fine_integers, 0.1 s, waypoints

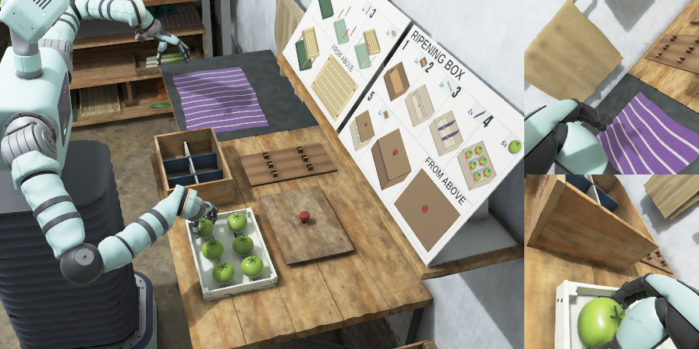R 445 -216 33, 0 0 -100, 61 79 0, 51, tips 12 5 105, 18 69 106, 4 68 105. L 395 364 257, 0 -1 -100, -100 -9 0, 81, tips 12 8 104, 18 -87 105, 3 -87 106. Base. Camera 438 -1366 1149, 12 77 -63, 99 -15 0
44520,-21569,3338,10205,29705,-29,5094,1243,519,10468,1778,6909,10552,357,6837,10498,39541,36354,25746,23217,-21126,141,8060,1249,755,10382,1752,-8651,10512,294,-8698,10550,0,0,0

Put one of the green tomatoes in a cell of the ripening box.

44507,-21574,5310,10206,29702,-32,3624,1288,1563,10452,1754,6169,10515,367,6503,10436,39564,36264,25686,23219,-21161,176,8060,1245,753,10382,1746,-8655,10527,299,-8712,10549,10,40,-13
